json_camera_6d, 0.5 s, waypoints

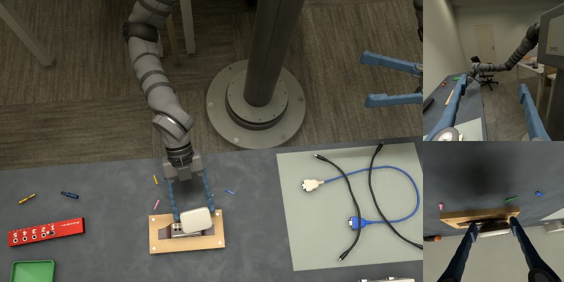R -47 182 941, 18 90 40, 97 -22 7, 79. L 351 -140 791, -99 -12 13, 17 -80 58, 124. Camera 1001, -1 -32 -95
{"right": {"position": [-0.047, 0.182, 0.941], "rotation": [-0.150, -0.374, 0.915, 0.972, -0.223, 0.068], "gripper": 0.079}, "left": {"position": [0.351, -0.140, 0.791], "rotation": [-0.032, -0.594, -0.804, 0.169, -0.796, 0.582], "gripper": 0.124}}

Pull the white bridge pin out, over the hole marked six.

{"right": {"position": [-0.048, 0.175, 0.931], "rotation": [-0.164, -0.442, 0.882, 0.972, -0.224, 0.068], "gripper": 0.069}, "left": {"position": [0.351, -0.140, 0.791], "rotation": [-0.031, -0.594, -0.804, 0.170, -0.796, 0.582], "gripper": 0.124}}
